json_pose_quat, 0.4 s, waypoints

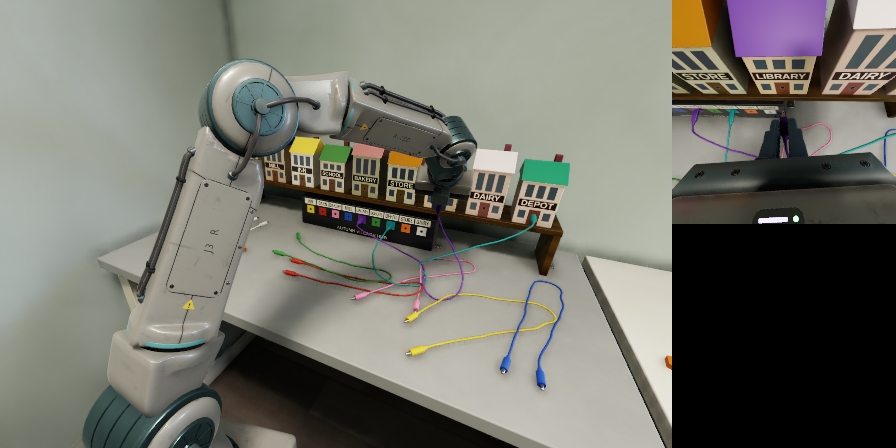R 598 -354 165, 64 -9 -76, -13 -99 0, 10. Base. Camera -112 -253 430, 88 19 -43, 21 -98 1
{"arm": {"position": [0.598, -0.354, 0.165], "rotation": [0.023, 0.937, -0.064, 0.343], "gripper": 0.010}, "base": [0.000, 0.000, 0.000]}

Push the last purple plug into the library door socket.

{"arm": {"position": [0.614, -0.351, 0.162], "rotation": [0.040, 0.932, -0.112, 0.342], "gripper": 0.005}}
